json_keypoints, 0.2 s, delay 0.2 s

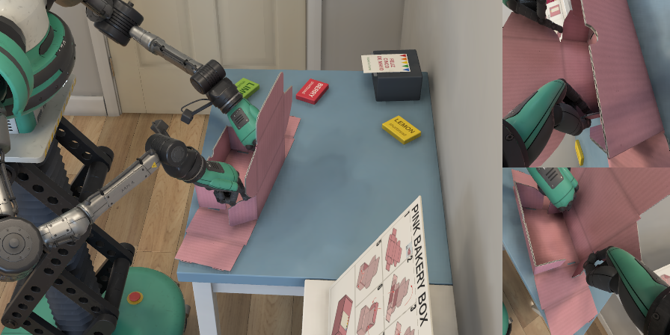R 409 -134 934, -4 -1 -100, 88 48 -4, 0, tips 31 82 87, 14 105 124, 5 40 63, -10 37 59, -21 38 55. L 503 84 891, 62 22 -76, -31 95 2, 0, tips 5 -32 124, 18 -41 121, 6 -45 62, -10 -43 56, -22 -41 51. Base. Camera 623 -1271 2080, -9 73 -67, 100 8 -5
{"right": {"points": [413.7, -133.0, 1053.6, 400.6, -138.9, 934.1, 418.2, -129.4, 933.4], "thumb": [31.2, 82.0, 87.0], "index": [14.1, 105.2, 123.7], "middle": [5.3, 40.3, 63.3], "ring": [-10.1, 37.3, 58.8], "little": [-21.0, 37.6, 54.8]}, "left": {"points": [428.5, 57.9, 982.1, 499.6, 93.3, 891.6, 505.8, 74.3, 891.2], "thumb": [5.4, -32.4, 123.9], "index": [18.4, -41.3, 121.4], "middle": [6.3, -45.4, 62.3], "ring": [-10.0, -42.8, 55.8], "little": [-21.8, -41.4, 51.1]}, "base": [0.0, 0.0, 0.000]}

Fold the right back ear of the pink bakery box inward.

{"right": {"points": [384.7, -160.8, 1032.6, 383.8, -159.4, 912.2, 399.6, -147.0, 913.9], "thumb": [31.1, 82.1, 87.2], "index": [14.3, 104.8, 124.3], "middle": [5.3, 40.3, 63.2], "ring": [-10.8, 37.7, 58.6], "little": [-20.4, 37.7, 54.8]}, "left": {"points": [430.8, 58.9, 970.2, 500.4, 94.9, 878.8, 506.6, 75.8, 878.2], "thumb": [18.3, -66.4, 110.5], "index": [22.9, -23.3, 110.0], "middle": [6.4, -45.4, 62.3], "ring": [-10.1, -43.0, 55.6], "little": [-21.3, -41.1, 51.5]}}
